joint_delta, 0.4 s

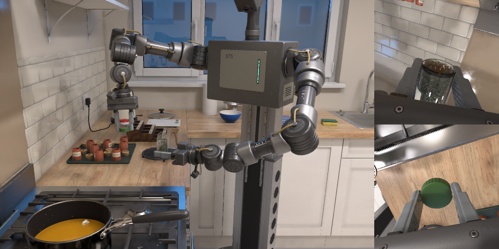R joints 106 37 -110 96 -72 12 -64, 563 -272 1139, 5 11 -99, 55 -83 -7, 42. L joints 57 18 -102 86 18 9 60, 522 -126 1060, 23 -97 -4, 97 23 0, 42. Torso joints 898. Base. Camera 1454 673 1496, -78 -57 -26, -59 81 1

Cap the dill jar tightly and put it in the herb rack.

R499502502500501503500491 L500501500501500500500491 B500500500
